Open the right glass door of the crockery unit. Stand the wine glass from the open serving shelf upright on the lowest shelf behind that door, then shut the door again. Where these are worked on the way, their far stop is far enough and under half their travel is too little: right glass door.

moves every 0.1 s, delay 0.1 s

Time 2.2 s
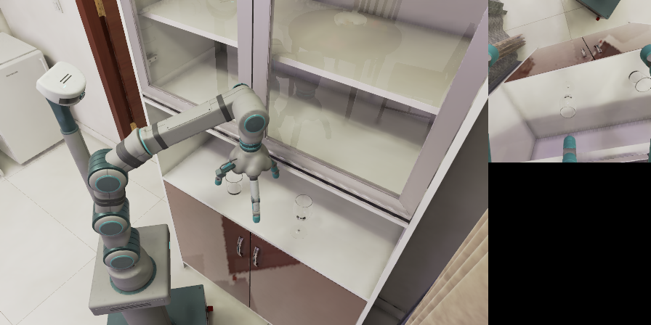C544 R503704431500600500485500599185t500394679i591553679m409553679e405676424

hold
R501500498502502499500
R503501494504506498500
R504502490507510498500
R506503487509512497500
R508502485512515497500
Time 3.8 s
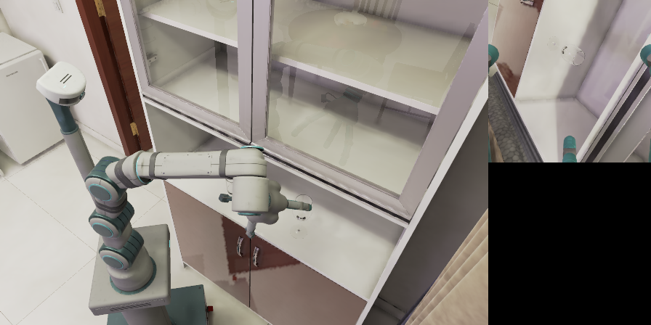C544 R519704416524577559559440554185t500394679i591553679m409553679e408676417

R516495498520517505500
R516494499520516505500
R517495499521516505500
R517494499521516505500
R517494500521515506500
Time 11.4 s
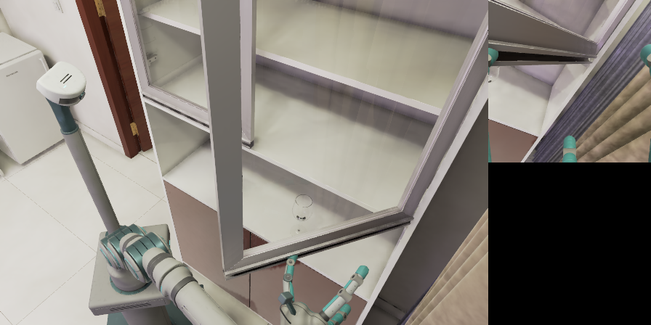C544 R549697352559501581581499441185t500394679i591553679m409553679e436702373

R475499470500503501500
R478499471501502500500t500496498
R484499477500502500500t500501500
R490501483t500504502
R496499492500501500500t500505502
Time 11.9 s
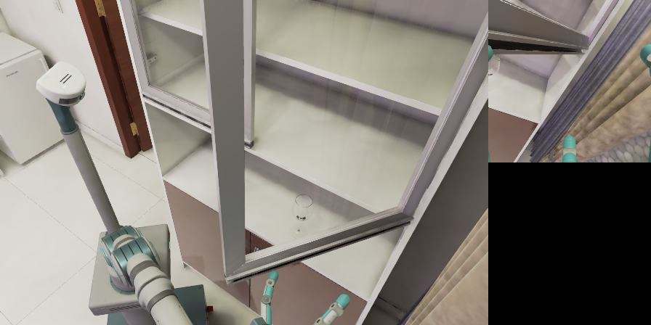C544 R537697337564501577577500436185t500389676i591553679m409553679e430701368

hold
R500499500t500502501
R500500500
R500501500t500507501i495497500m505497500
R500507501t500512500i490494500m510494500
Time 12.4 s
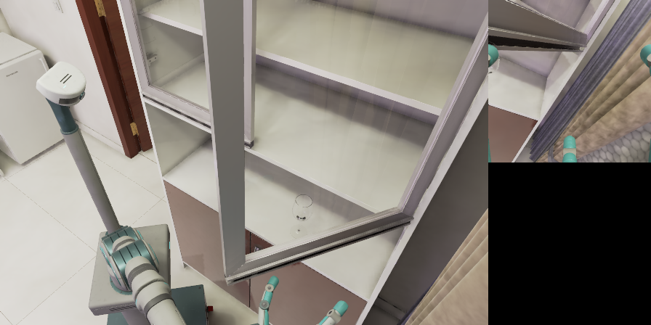C544 R536697334565501576576500435185t500394679i591553679m409553679e430702367

R501516502499500499500t500511500i490494500m510494500
R501525506497499497500t500509499i491495499m509495499
R500532511494499495500t500506500i491495500m509495500
R500537518491499493500t500505500i490494500m510495500
R500539525489499491500t500506500i490494500m510494500
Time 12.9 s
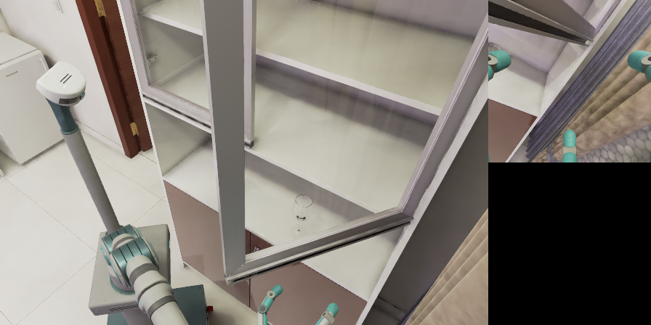C544 R536708337565501576576493436159t500410679i577544679m423544679e430701369

R499541529488498491500t500507500i491495500m509495500
R498540531488498491500t500508500i496498500m504498500
R499538534487497490500t500508500i497498500m503498500
R498537534487497490500t500498500i497498500m503498500
R498535536487497490500t500506500i485491499m515491499
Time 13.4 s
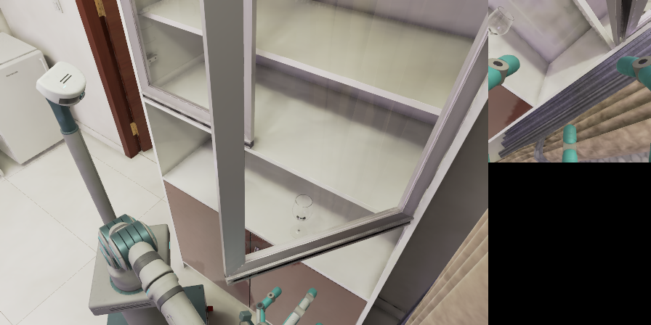C544 R536730353563506577574465443135t500421679i566538679m434538679e428695378

R498534536487497490500t500503500i499500500m500499500
R498533538487497490500t500508500i496498500m504498500
R497532539487496490500t500501500i507504500m493504500
R497530540488496491500i505503500
R497528542488496491500e500491515
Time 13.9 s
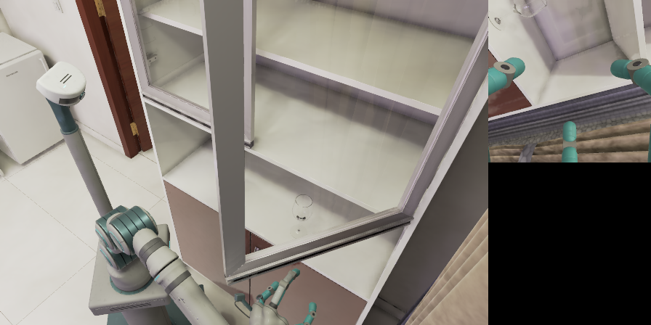C544 R534750375561512579566438459122t500427679i560535679m440535679e427692387

R497526543488496491500
R497523544488495491500
R498519546487495492500
R499516547486495492500
R500513546486495492500
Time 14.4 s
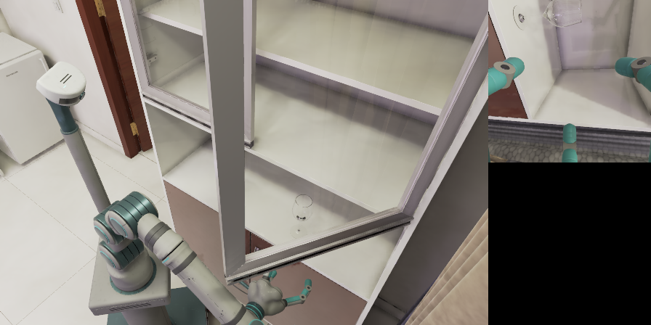C544 R533764399557520580556419480129t500426679i564537679m436537679e426688396

R501509543486495492500
R503506541486494492500
R504504539486494492500
R504502538486494493500
R505501536486494493500
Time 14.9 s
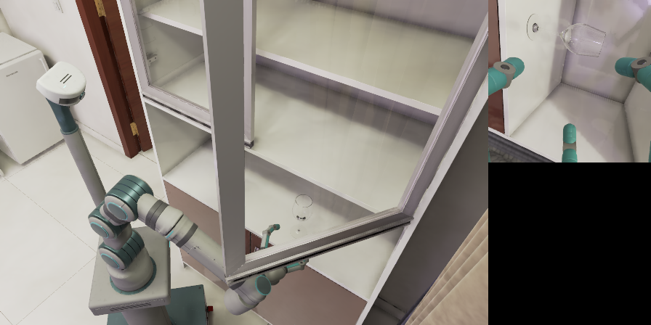C544 R534770424553532578542410509129t500426679i564537679m436537679e421684407

R506501534487494493500
R507502532489495494500
R507502528491496496500
R507503523493496497500
R507503517495498498500
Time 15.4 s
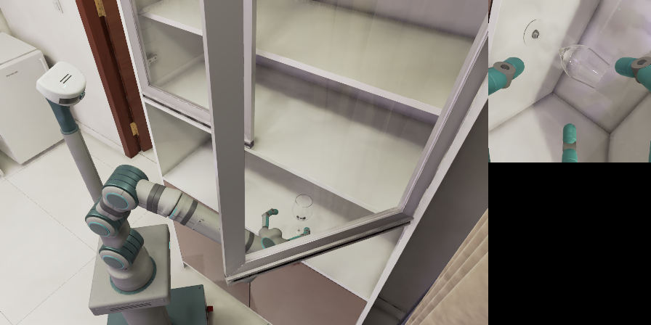C544 R538771442550544575529410534129t500426679i564537679m436537679e418682415

R505504511498499499500
R502501505
R501500501
hold
hold
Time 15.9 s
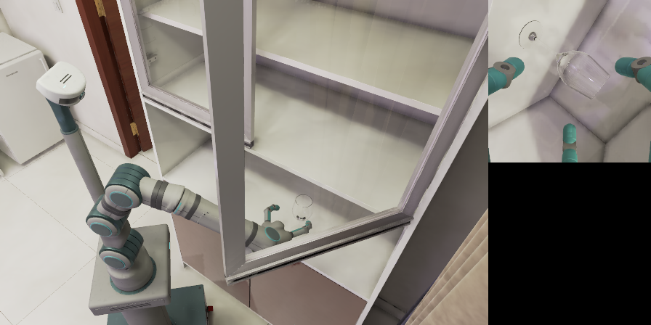C544 R540772448549546574526411538129t500426679i564537679m436537679e419682416

R506504508t500506500i496498500m505497500
R512508517499500500500
R517511524i496498500
R520513527t500503500i496497500m505497500
R519513527t500504500i496497500
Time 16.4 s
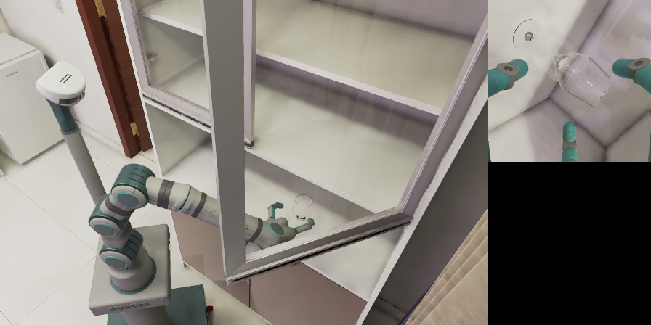C544 R545776454548547574526412539120t500431679i561536679m440534679e424684417

R516512525t500504500i496497500m504497500
R513510520t500505500i496498500m504497500
R511509516500500500500t500505500i496498500m504498500
R508506512t500505500i496498500m505498500
R505505508t500505500i496498500m505498500
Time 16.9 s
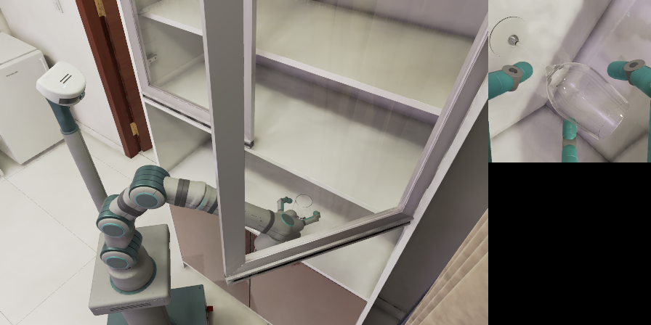C544 R554782467548547574526412539106t500437679i555532679m446531679e433688420

R503502505t500505500i496498500m504498500
Rt500505500i496497500m504497500
Rt500505500i496497500m504497500
Rt500506500i496497500m504497500
Rt500506500i495498500m504498500
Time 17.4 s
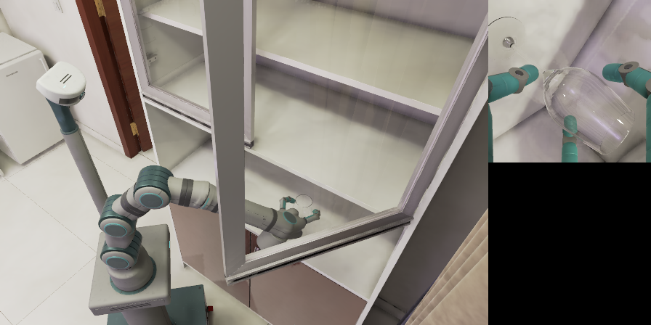C544 R555783469548547574526412539092t500445679i550528679m452527679e435689421

Rt500506500i495498500m504498500
Rt500506500i495498500m505498500
Rt500506500i495497500m500501500
Rt500506500i500500499m499501500
Rt500506500
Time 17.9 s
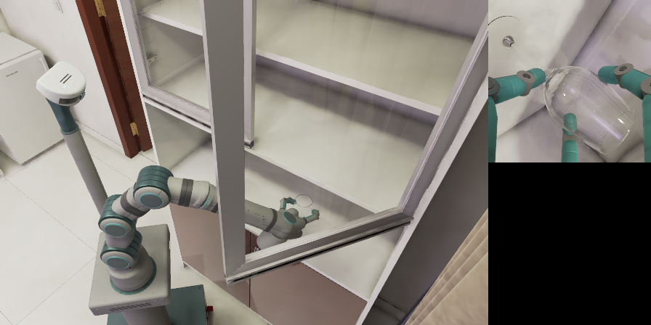C544 R555783469548547574526412539079t500455679i545526679m456525679e435689421

Rt500506500i501500500
Rt500502499i496498500m504498499
Rt500505497i491495498m509494497
Rt500509496i485492496m514492496
Rt500510496m514493496
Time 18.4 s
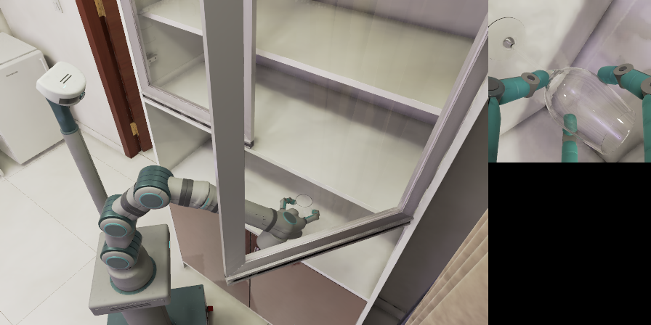C544 R555783469548547574526412539076t500459679i544525679m455525679e435689421

Rt500510497
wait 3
R500499499
hold
R500499500
hold
hold
R499494499
R499488497
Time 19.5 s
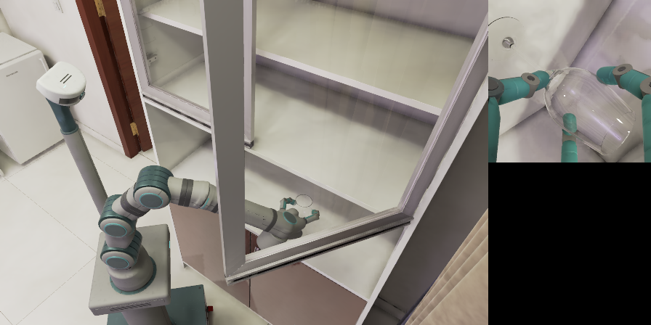C544 R555783469548547574526412539074t500460678i543525678m456525678e435689421

R497483494
R494479491
R492474487500501500500
R489473483
R485469478500501500500
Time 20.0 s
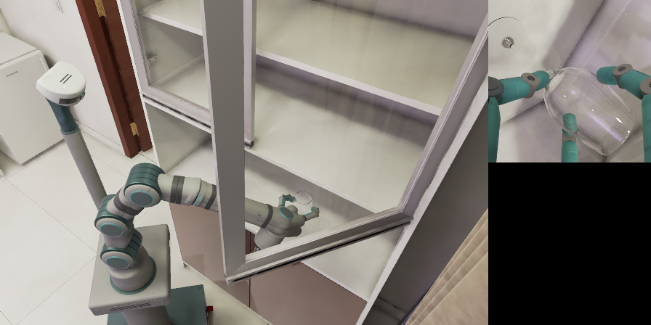C544 R553773465549547574526412539074t500460678i543525678m456525678e428685420

R482467474500501500500
R481464472500501500500t500509497i486494496m514494497
R480462471500501500500
R480460471499502500500
R480459473499502500500
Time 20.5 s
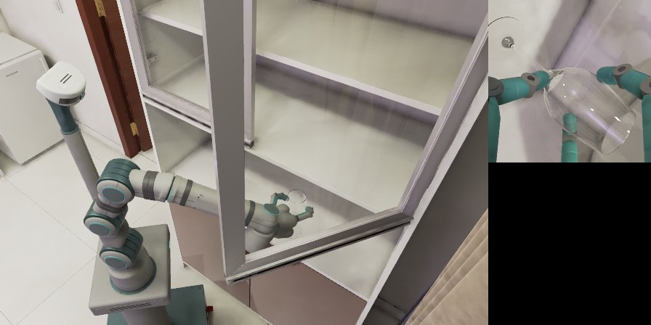C544 R543754450551547572526411538074t500460678i543525678m456525678e412679418

R482455476500502500500
R484454479500502501500
R485452482500502500500
R487451485500502500500
R489449488500502500500
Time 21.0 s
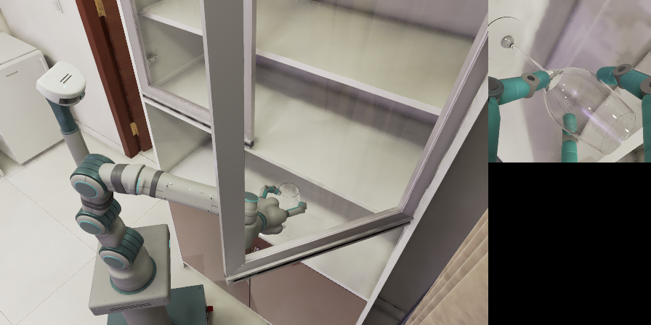C544 R533730437554547569528412537074t500460678i543525678m456525678e396676420

R490448490500502500500
R491448493500502500500
R493447495500502500500
R494447496
R495447498500501500500
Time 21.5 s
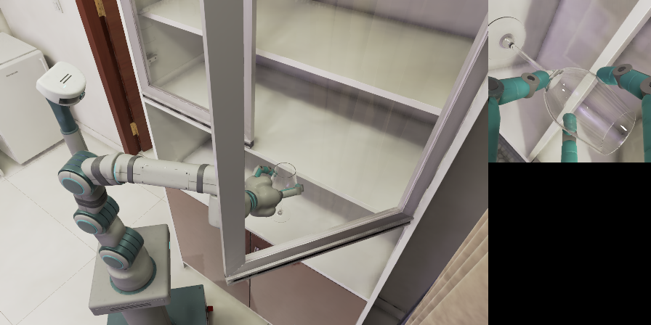C544 R527701432557547567530412536074t500460678i543525678m456525678e388676422

R498447501
R500447505501501499500
R505449510
R509451516
R518461525
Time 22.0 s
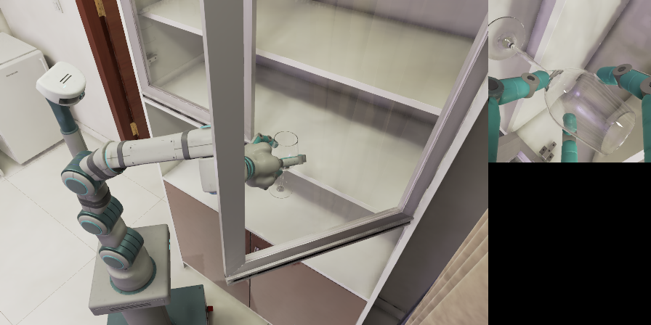C544 R527671434558547566531412536074t500460678i543525678m456525678e392675421

R524470533
R529483538
R531492540501499499500
R531499540i485495496m514495497
R528502538
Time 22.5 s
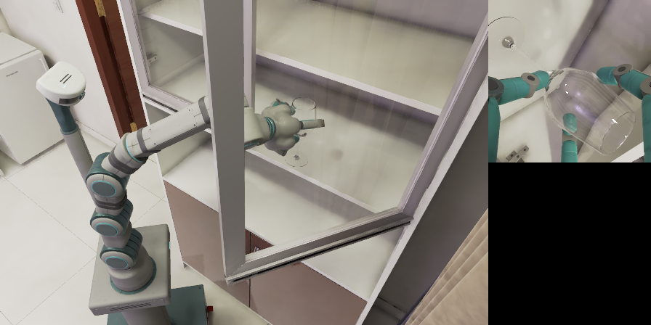C544 R541658452558548566531412536074t500460678i543525678m456525678e409676420

R525503534
R523505529
R518508523
R514510519
R510512513
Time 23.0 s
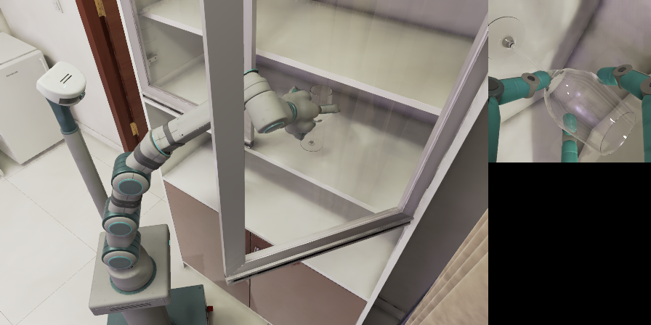C544 R554661470558547567531412536074t500460678i543525678m456525679e421679424

R506513508500500500500
R502510503
R500508501
R500504500
hold
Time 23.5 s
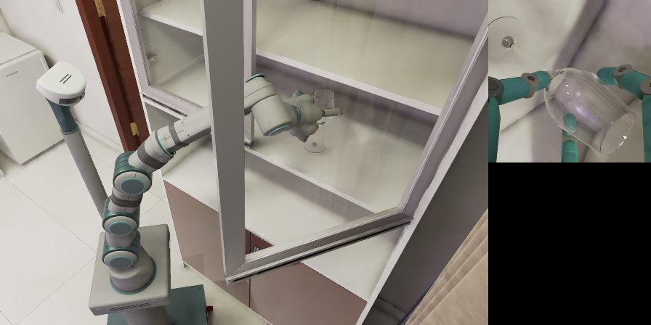C544 R557667474558547567531412536074t500460678i543525678m456525679e421679425

hold
hold
R500502500
R500503500
R500503500
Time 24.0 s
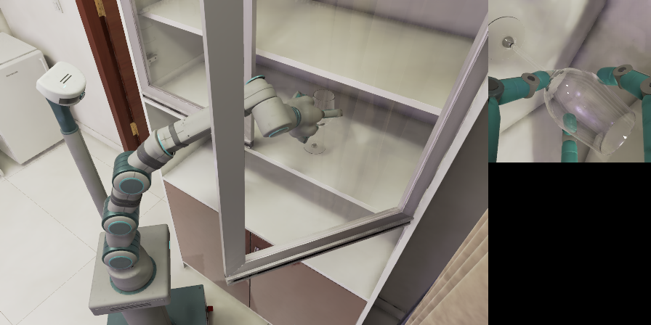C544 R558668475558547567531412536074t500460678i543525678m456525679e421679425

R499503499
R500503499t500508498i486493496m515495497
R500503500
R500505500
R501506500
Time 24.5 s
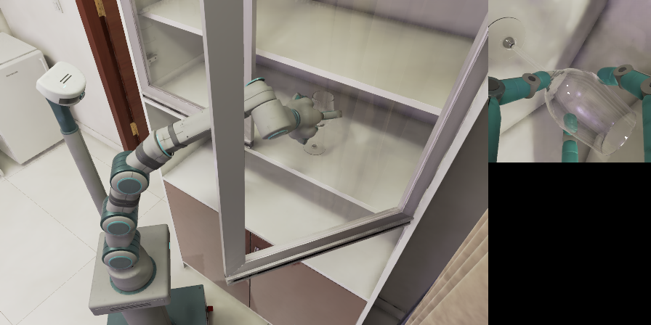C544 R557669474558547567530412536074t500461678i543526678m456526679e419679425

R501507501
R500499500
hold
R501500501500500500500
Rt499506498i484493496m515493496
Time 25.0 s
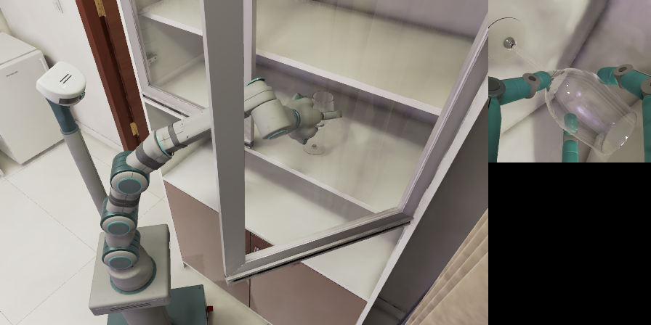C544 R557669474558547567530412536074t500462678i543526678m456526679e419679425

R500500500
hold
R500500500t500504499i491496498m509496498
Rt500501500i499500500m501500500
Rt500498500i502501500m498501500
Rt500496500i503502500m497502500
Rt500486500i508504500m493504500
Rt500477500i515508500m485508500
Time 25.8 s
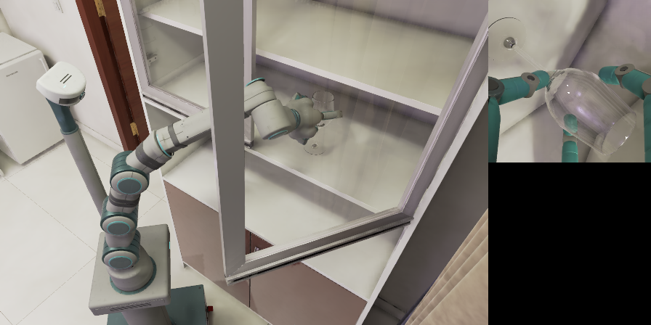C544 R557669474558547567530412535079t500459679i545527679m454527679e419679425

Rt500482500i511506500m490505500
Rt500490500i503502500m497501500
Ri498499500
hold
hold
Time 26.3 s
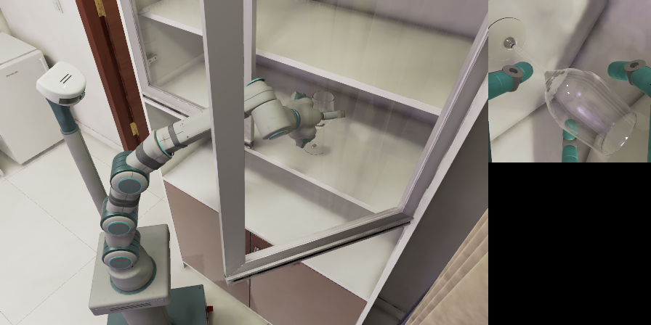C544 R557669474558547567530412535108t500437679i555532679m444532679e419679425

hold
R496498495t500489500i509505500m491505500
R492495490t500477500i520511500m481511500
R488493486t500467500i528516500m472516500
R486494484t500469500i527515500m473516500
R483494480t500483500i518510499m482511499
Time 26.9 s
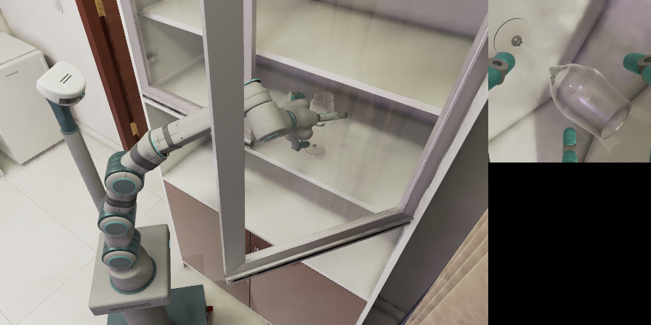C544 R553667470558546567530411535163t500408680i578545680m421545680e416678424

R481497476501501500500t500493500
R479500469503502500500t500496499
R479507463505503500500t500497499
R483517461508505500500t500500499
R487525461511507500500t500501500
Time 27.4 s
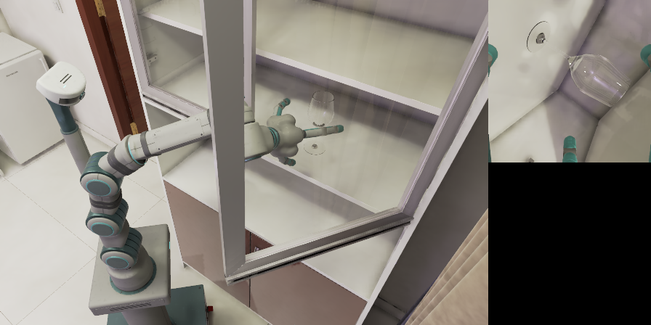C544 R542668453561541567531409528185t500393679i591553679m408553679e403676421

R492532464513508500500
R496535468514509499500
R499539473514509499500
R500542478514509499500
R502545482513510499500
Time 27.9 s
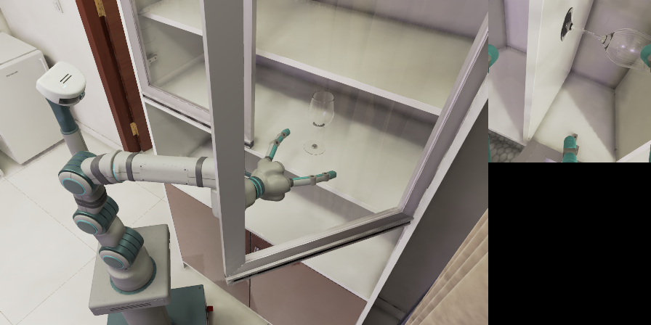C544 R540687435573522565531405498185t500394679i591553679m408553679e389676422

R503547485513510499500
R504548487513510499500
R506549487513510499500
R508547485513510499500
R510546481513509499500
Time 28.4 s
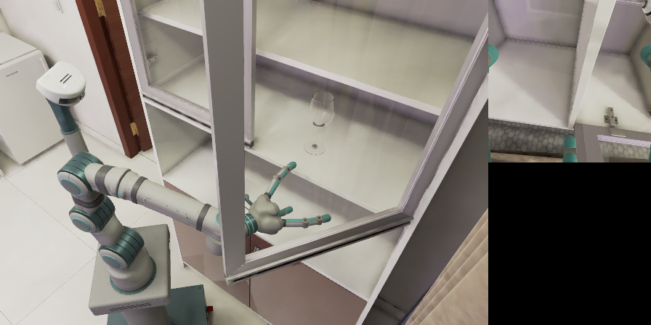C544 R543713426585505553525409468185t500394679i591553679m408553679e387678423

R512541474513508499500
R514536469513507499500
R516529464512506499500
R518523459512504498500
R518517457512503498500
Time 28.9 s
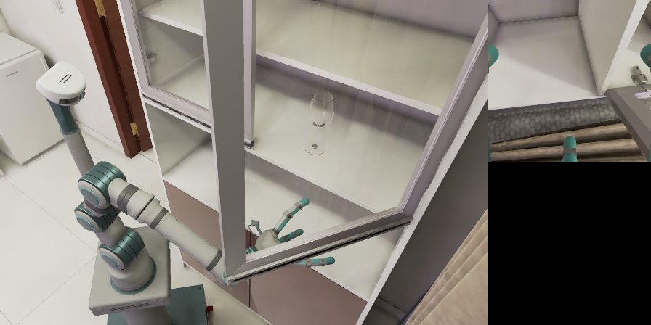C544 R551732409591492540518419444185t500394679i591553679m409553679e402680416

R518514456511503499500
R519509455511502499500
R519506454511502498500
R518500454511502497500
R518494456510502497500
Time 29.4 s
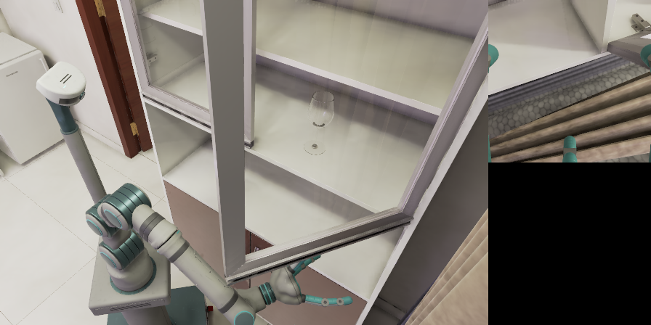C544 R561738383592481534513433427185t500394679i591553679m409553679e421687402

R516486461509502496500
R513480468509502496500
R508476480506502497500
R503475491504502497500
R499479499
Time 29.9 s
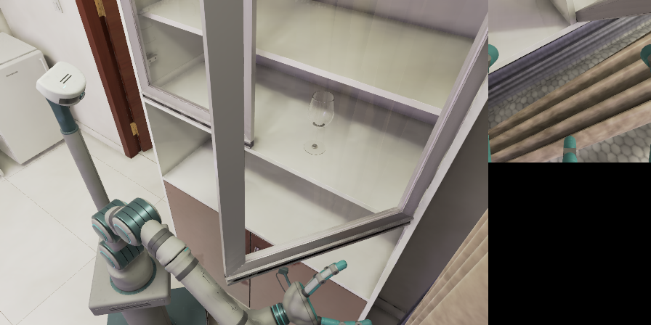C544 R568728366591470528507444417185t500394679i591553679m409553679e428692393

R498485502
R499492502
hold
hold
hold
R496500506500499500500
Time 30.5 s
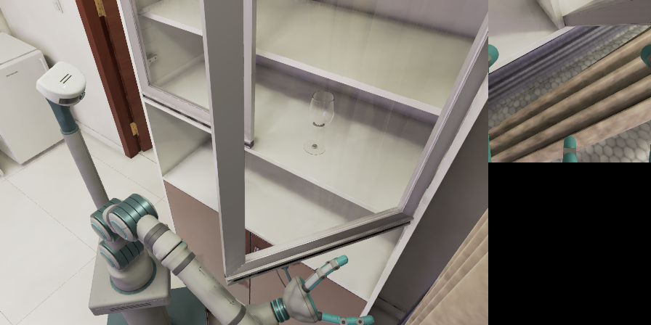C544 R567722366591469527506445417185t500394679i591553679m409553679e426690395

R493500512500498500500
R493500514500498501500
R493501512
R494500511500499500500
R495500511500498500500
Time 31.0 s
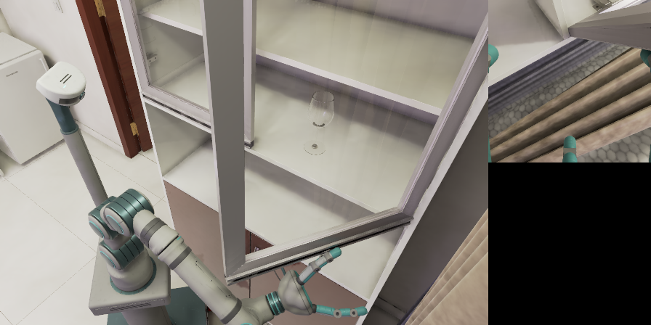C544 R564723372591470529508445417185t500394679i591553679m409553679e423689398

R494500513499498501500
R494500515499498501500
R494500518499498501500i503498500
R493500520499498501500
R493499522499497500500i502498500
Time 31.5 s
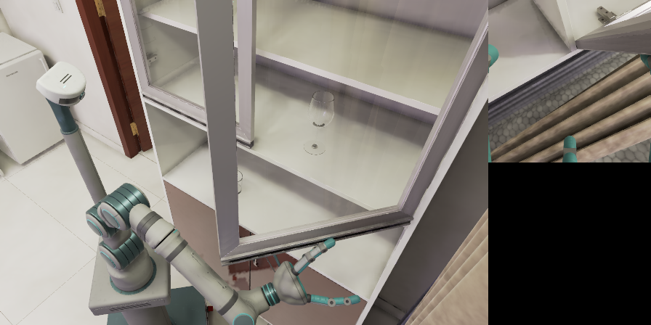C544 R561723381590472532513445417185t500394679i591554679m409553679e420687401

R494499525499497501500
R495500526499497501500i502497500
R496500526499497501500
R497500526498497501500
R499499525498497501500
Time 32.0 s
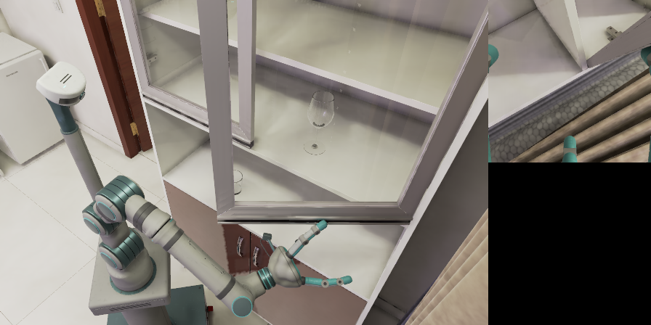C544 R558723395589473537518445418185t500394679i592552679m409553679e416685407

R500500524499497501500
R501500524499497501500i499501500
R502500524499497501500
R503499523500497501500
R504499521500497501500
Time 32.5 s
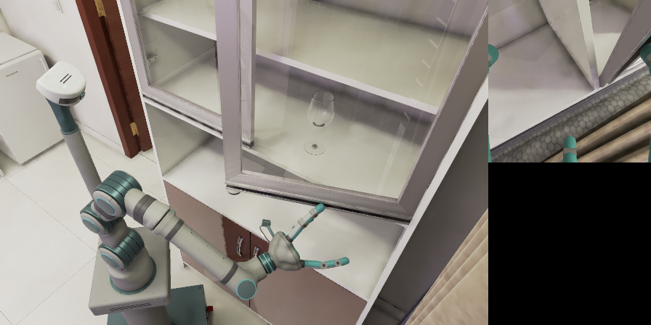C544 R558723409587476543523444420185t500394679i592552679m409553679e413683410

R505500519499497501500
R505500517499497501500
R505500515499498501500
R505500514499498501500
R505500513
